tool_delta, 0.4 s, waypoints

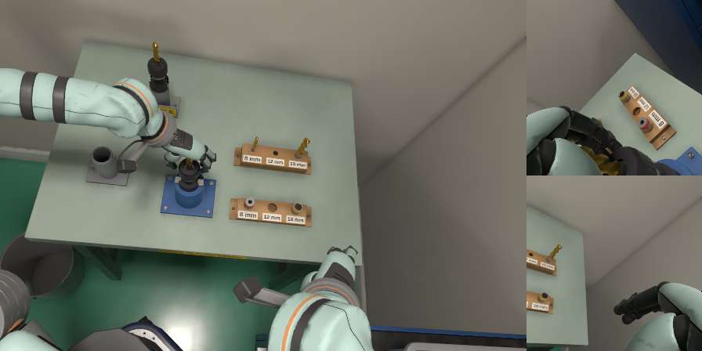R 168 519 80, 0 100 0, 67 0 75, 81, tips 13 -10 103, 18 89 104, 3 90 105. L -20 707 324, -1 100 1, -100 -1 -2, 44, tips 13 -11 104, 17 -68 105, 3 -67 105. Base. Camera 875, 17 90 40, 98 -18 0

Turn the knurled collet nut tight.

R500501500 L501498500500502398502t500501500i500500500m501499500 B500500500
